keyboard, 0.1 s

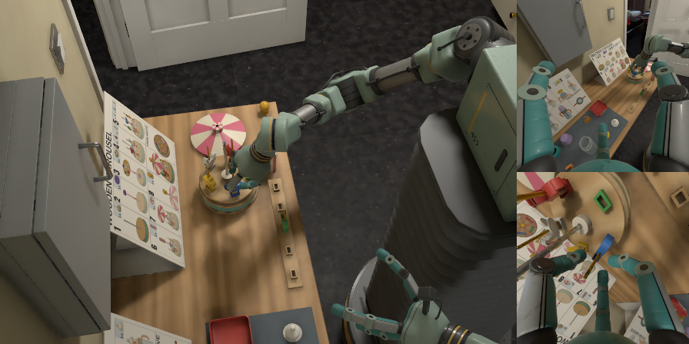R -79 1266 836, -41 91 5, 32 19 -93, 31, tips 0 -36 147, 15 9 147, -15 8 146. L 162 955 390, -78 25 58, 49 -34 80, 142, tips 0 82 147, 71 -41 147, -71 -41 147. Base. Camera 1406, -2 82 57, 100 2 0

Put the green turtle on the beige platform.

R> d10 r1 s5 q3 j1
